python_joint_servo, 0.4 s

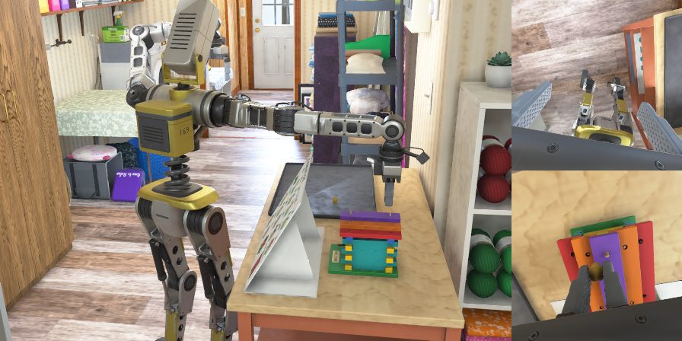R joints 75 119 -85 46 -78 90 -9, -2 -772 191, 1 1 -100, -90 -43 -2, 17. L joints 141 33 -110 96 -47 97 -122, 380 133 404, 0 0 -100, 0 -100 0, 110. Torso joints 471. Base. Camera -1381 -1289 797, 77 54 -34, 57 -82 -3
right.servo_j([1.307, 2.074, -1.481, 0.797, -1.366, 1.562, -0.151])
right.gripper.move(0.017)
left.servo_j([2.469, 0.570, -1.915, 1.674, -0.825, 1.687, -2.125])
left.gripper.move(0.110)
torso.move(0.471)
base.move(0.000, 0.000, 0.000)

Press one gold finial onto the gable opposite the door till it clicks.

right.servo_j([1.300, 2.038, -1.489, 0.703, -1.372, 1.559, -0.198])
right.gripper.move(0.000)
